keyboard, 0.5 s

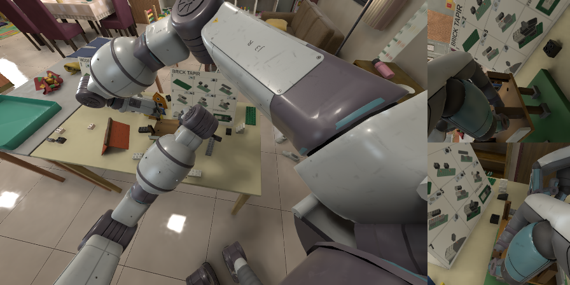R -287 497 522, 7 90 43, 99 1 -17, 2, tips 22 40 153, 24 70 154, 9 56 78. L -155 498 427, -61 79 6, -2 6 -100, 0, tips 23 -43 153, 25 -72 155, 9 -56 78. Base. Head -30 55. Camera 651, 0 82 57, 100 0 0

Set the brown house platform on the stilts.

R> a1 f11 s1 k1 q1 x1 L> d2 f8 k1 q1 x1
